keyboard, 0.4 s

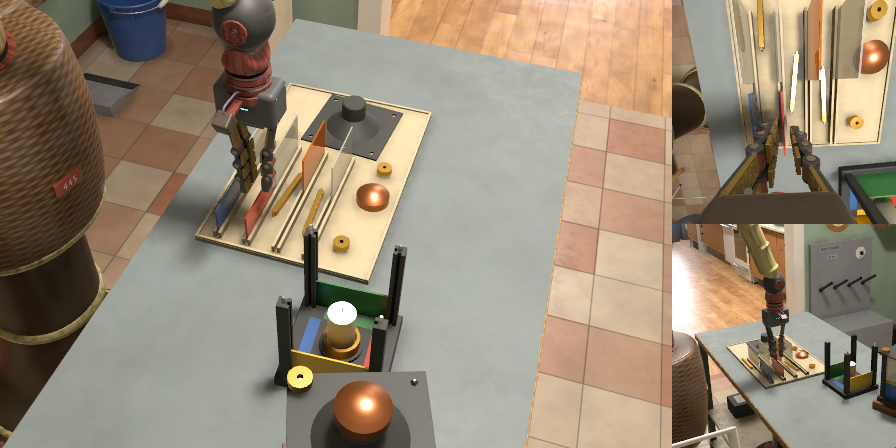R -106 777 840, 1 100 0, 95 -1 -31, 17. Base. Camera 881, 2 72 69, 100 -2 0

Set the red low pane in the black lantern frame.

> a2 f8
